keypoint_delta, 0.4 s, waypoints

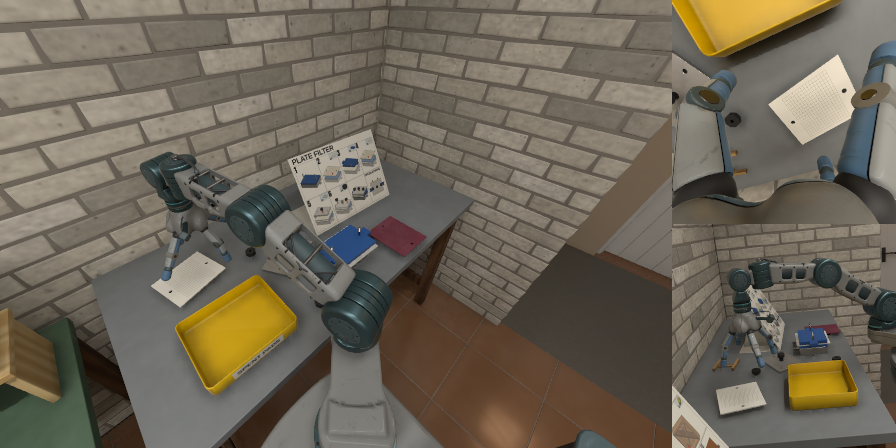R -398 572 537, 0 100 0, -93 1 37, 160, tips 0 -89 157, 124 0 138, 0 90 158, -124 0 138. Base. Camera 704, 0 66 75, 100 0 0

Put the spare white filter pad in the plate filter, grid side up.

R427520483483502481513498523i500500500m500500500r500500501 B501500500
